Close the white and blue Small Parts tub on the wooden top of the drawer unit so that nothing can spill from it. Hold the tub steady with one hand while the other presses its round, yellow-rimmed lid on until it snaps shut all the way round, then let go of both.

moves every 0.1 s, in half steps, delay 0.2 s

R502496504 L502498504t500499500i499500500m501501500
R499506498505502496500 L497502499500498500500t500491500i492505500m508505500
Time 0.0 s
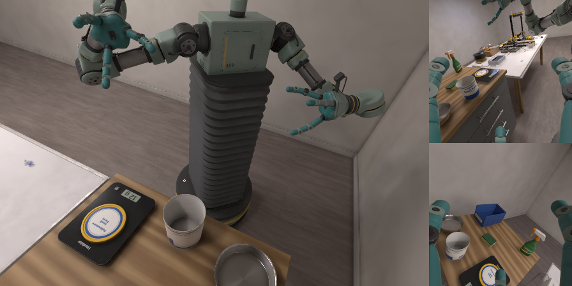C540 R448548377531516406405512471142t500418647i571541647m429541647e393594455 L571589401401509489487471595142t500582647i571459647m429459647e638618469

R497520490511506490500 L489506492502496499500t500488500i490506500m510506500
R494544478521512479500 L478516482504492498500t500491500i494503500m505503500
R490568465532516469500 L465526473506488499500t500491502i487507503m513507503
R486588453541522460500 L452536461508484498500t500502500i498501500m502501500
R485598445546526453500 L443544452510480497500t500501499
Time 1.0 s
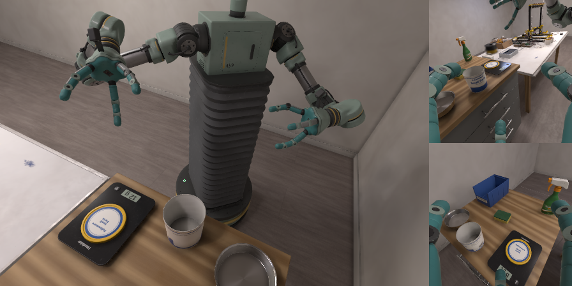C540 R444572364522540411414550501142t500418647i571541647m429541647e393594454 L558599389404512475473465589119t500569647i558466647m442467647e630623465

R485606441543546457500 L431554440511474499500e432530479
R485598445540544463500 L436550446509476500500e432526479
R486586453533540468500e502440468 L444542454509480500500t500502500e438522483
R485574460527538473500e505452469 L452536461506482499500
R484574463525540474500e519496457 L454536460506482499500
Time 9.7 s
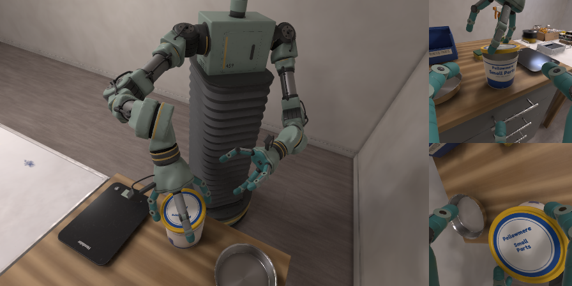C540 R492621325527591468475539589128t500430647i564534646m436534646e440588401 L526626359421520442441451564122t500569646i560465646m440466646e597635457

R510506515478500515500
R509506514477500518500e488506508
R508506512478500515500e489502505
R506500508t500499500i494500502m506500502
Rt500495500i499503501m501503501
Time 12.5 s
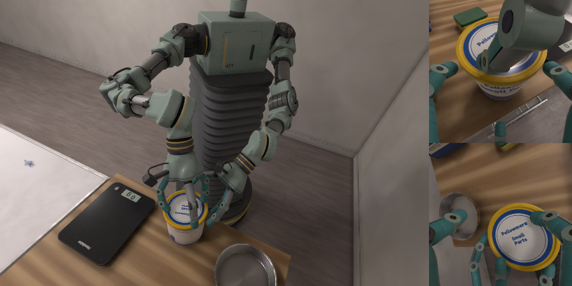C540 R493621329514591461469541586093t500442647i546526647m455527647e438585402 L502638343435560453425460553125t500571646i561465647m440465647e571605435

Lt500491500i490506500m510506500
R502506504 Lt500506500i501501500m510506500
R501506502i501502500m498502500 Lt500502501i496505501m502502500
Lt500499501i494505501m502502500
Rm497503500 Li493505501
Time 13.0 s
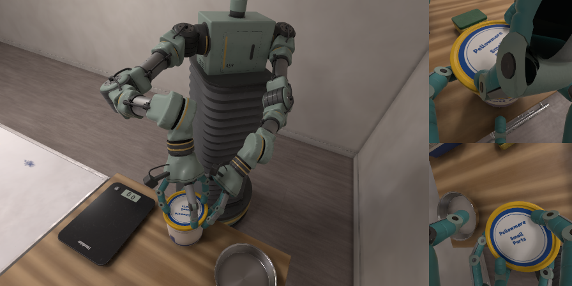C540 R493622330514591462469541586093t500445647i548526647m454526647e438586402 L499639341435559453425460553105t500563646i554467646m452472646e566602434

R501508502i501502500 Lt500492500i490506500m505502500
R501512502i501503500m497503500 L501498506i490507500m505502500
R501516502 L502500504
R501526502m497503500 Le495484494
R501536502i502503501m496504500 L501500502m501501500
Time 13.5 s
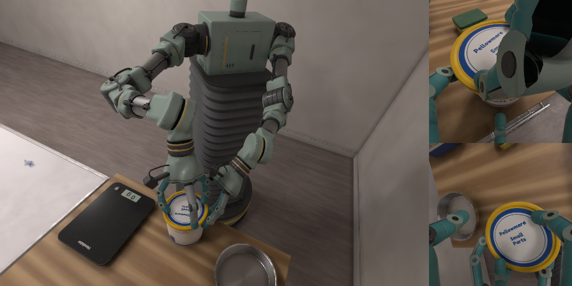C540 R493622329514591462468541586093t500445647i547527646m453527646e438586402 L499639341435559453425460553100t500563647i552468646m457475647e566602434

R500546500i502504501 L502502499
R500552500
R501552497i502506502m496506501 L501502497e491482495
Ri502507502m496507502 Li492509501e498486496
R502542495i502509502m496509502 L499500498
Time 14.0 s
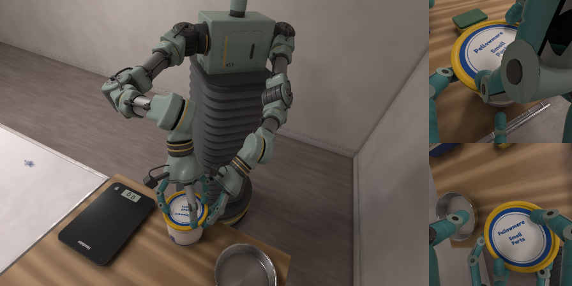C540 R493623330514591461469541586092t500445647i547524645m453524645e438587402 L500640341435559452425460553099t500563646i552468646m458476647e564599433

R503530496m496510502 L500500500
R501518497i503510503 L501498502
R502508499i503510503m495511502 L500498504
R501508502i503510502
Rm495509501
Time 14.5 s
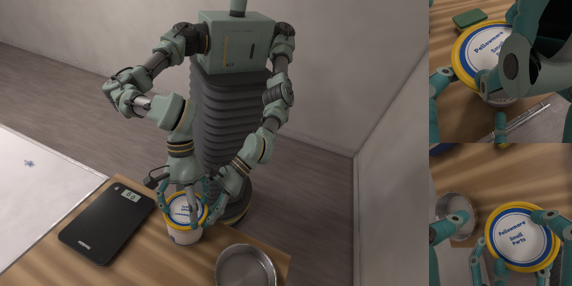C540 R493623329513592462468540586093t500445647i547526646m453526646e439586401 L500640341435559452425460553099t500563646i552468646m458476647e565598433

hold
Ri504507500m494507500
Ri504506500 L500498504
Ri505506500
R500514504m493506500
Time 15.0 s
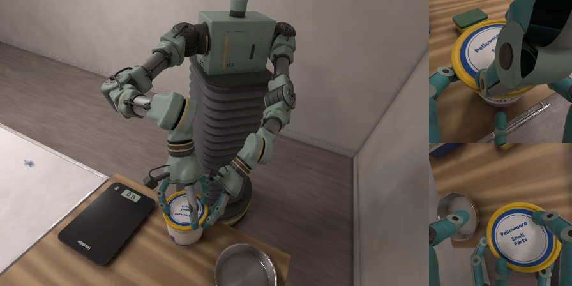C540 R493622329514591462468541586094t500445647i547529648m453529647e438585401 L500640341435559452425460553099t500564646i552469646m458476647e567600433

Ri505506499
R500512504 L503496505t500497500i496504500
R500510504m496504499 L504496509t500501500i499500500
R500508504i504505499 L510496511t500502500i501499500m499499500
R499504503m499502499 L517496516t500503500i502499500m497498500
R500486504i502503499m500501500 L530490525t500504500i504499500m496498500
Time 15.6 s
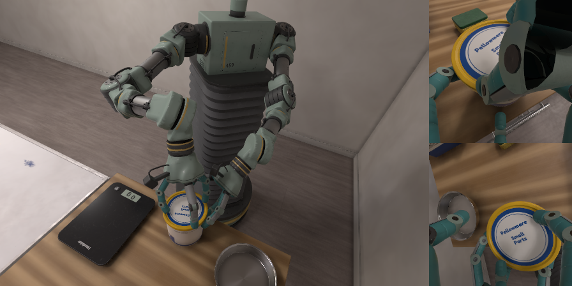C540 R493622329514591462468541586099t500445647i549530647m448531647e438585402 L500640341435559453425460553100t500564646i552468646m458476647e567600433

R498458505m501501500 L545480538t500506500i507497500m489494500
R489430519t500492500i509506499m494505500 L561468548496498506500t500503500m487492500
R475410541i505501500m496501500 L573460558487500515500t500509500i512494500m482489500
R461410566i503499501m497500500 L578460564480500527500t500505500i507497500
R451416582m500498500 L574460562475502535500t500503500i503499500
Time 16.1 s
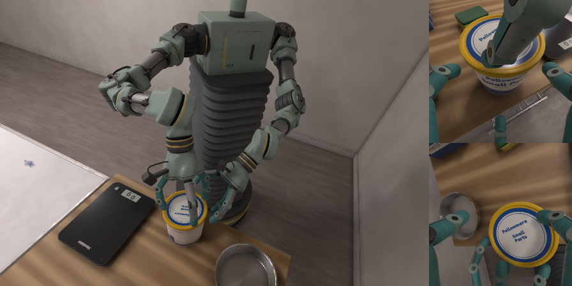C540 R493618330514591462468540586104t500444647i552533646m447532647e437583401 L506638345435559452425460552115t500570646i558465647m450471647e581606435

R450430580m501498500 L567462556472500538500i499501500e576590574
R456444566i499499500m501499500 L562464550472500538500e556584575
R469464546 L555470545475500535500m499500500e540574569
R485478525 L546476535478500528500
L533482526485502520500
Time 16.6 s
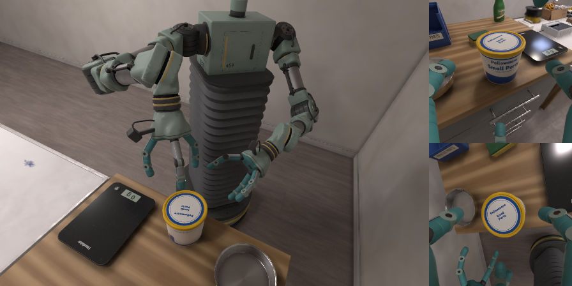C540 R484602343514591461469541586112t500437647i556532647m445532647e425575408 L520630356425535444434453559132t500574646i564463647m437463647e602622448

hold
hold
L502496504
hold
hold
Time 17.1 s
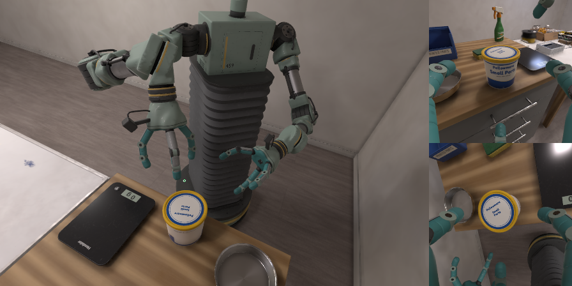C540 R482600346514591462468541586111t500437647i555532647m445532647e423573409 L526626361421519442441451564132t500574646i564463647m436463647e606630456

hold
hold
hold
hold
hold
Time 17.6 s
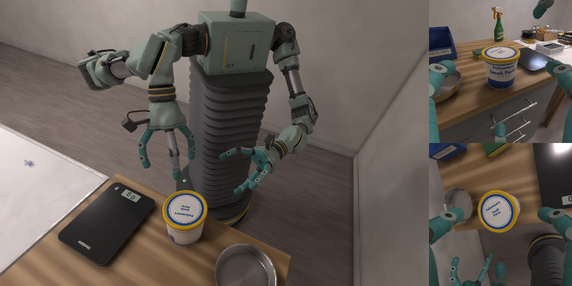C540 R482600346514591462468541586111t500437647i555532647m445532647e423573409 L526626361421519442441451564132t500574646i564463647m436463647e606630456

hold
hold
hold
hold
hold
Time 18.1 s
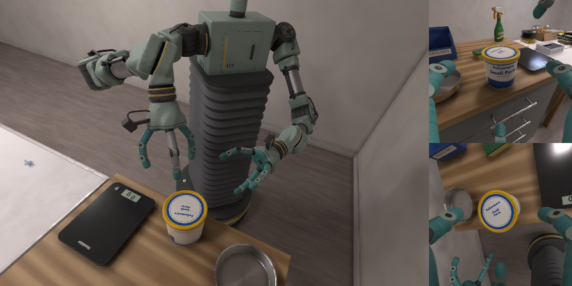C540 R482600346514591462468541586111t500437647i555532647m445532647e423573409 L526626361421519442441451564132t500574646i564463647m436463647e606630456

done
